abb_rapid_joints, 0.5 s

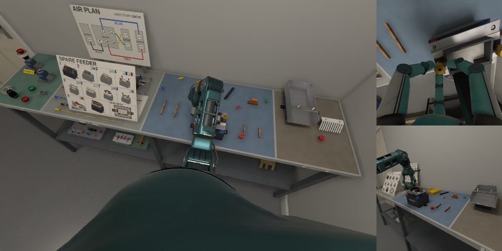R joints 21 30 83 25 -81 143, 575 -136 1006, 0 0 -100, -94 -33 0, 28, tips 0 -20 151, 23 14 151, -17 10 152. Torso joints 809. Base. Camera 97 -11 1688, 51 -8 -86, -16 -99 0
MoveAbsJ [20.5,30.1,83.2,24.7,-81.1,143.4], vmax, fine, tool0;
g_MoveTo 27.8;
Set_thumb [0.0,-20.3,151.1];
Set_index [23.4,13.5,151.4];
Set_middle [-16.8,9.7,152.2];
Set_torso [808.7];
Set_base [0.0,0.0,0.0];

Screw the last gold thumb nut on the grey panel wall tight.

MoveAbsJ [20.5,30.1,83.1,24.8,-81.0,143.4], vmax, fine, tool0;
g_MoveTo 24.3;
Set_thumb [0.0,-19.9,151.0];
Set_index [19.4,11.3,151.9];
Set_middle [-16.0,9.7,152.1];
